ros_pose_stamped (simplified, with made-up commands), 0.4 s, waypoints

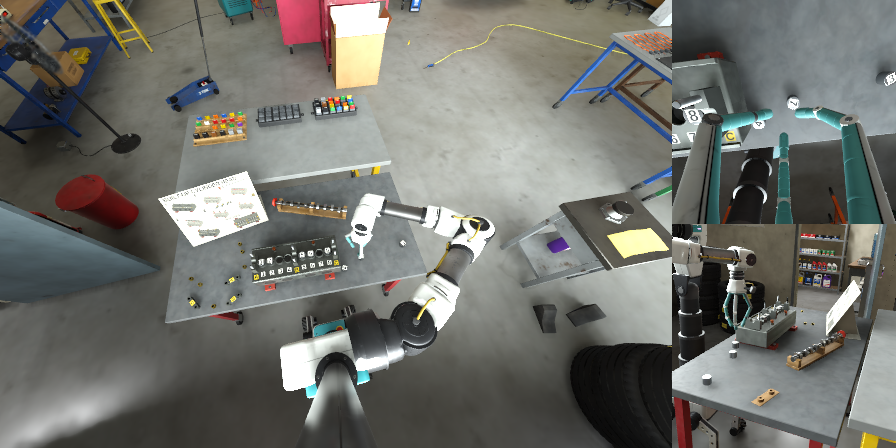R 394 -210 145, 0 -2 -100, -63 -77 2, 40, tips 0 -26 199, 23 13 200, -23 13 200. Base. Camera 43 -24 1143, 45 -10 -89, -23 -97 0
pose: {position: {x: 0.3939, y: -0.2105, z: 0.1446}, orientation: {x: 0.941, y: -0.337, z: 0.002, w: 0.009}}
gripper: {position: 0.0396}
thumb: {thumb_x: 0.0000, thumb_y: -0.0263, thumb_z: 0.1990}
index: {index_x: 0.0229, index_y: 0.0128, index_z: 0.1996}
middle: {middle_x: -0.0227, middle_y: 0.0130, middle_z: 0.1995}
base: {forward: 0.0000, left: 0.0000, turn_left: 0.000}

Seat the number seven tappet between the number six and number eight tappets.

pose: {position: {x: 0.3864, y: -0.2428, z: 0.0675}, orientation: {x: 0.985, y: -0.174, z: 0.000, w: 0.000}}
gripper: {position: 0.0395}
thumb: {thumb_x: 0.0000, thumb_y: -0.0262, thumb_z: 0.1992}
index: {index_x: 0.0233, index_y: 0.0131, index_z: 0.2000}
middle: {middle_x: -0.0223, middle_y: 0.0133, middle_z: 0.1996}
